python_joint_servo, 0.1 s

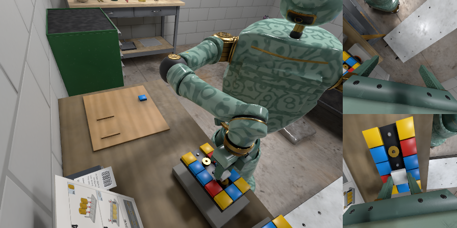R joints 102 23 -88 86 128 -113 44, 541 -89 148, 0 0 -100, -84 54 0, 37. L joints 104 58 -71 94 -145 146 159, 506 356 257, 0 0 -100, 0 100 0, 110. Torso joints 261. Base. Camera 882 -148 625, -70 -25 -67, -40 91 7
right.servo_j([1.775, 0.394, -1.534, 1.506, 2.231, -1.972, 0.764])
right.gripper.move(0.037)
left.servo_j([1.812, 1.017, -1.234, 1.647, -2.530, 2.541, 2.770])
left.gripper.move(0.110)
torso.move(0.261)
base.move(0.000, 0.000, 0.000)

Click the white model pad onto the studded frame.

right.servo_j([1.769, 0.441, -1.536, 1.565, 2.223, -1.964, 0.770])
right.gripper.move(0.001)
